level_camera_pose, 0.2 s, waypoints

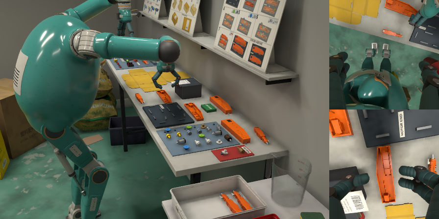R 1 588 1650, 2 100 -2, -98 2 -18, 48, tips 0 -33 130, 12 32 131, -12 32 131. L -193 350 1699, 0 100 0, 50 0 -87, 126, tips 0 75 145, 12 -74 147, -12 -74 147. Base. Camera 661, -1 39 92, 100 2 0
R500647662502600498402502482048t500500500i500500500m500500500 L452587675500600500550500413126t500500500i500500500m500500500 B500500500

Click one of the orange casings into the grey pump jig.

R500647663501600499401501484048
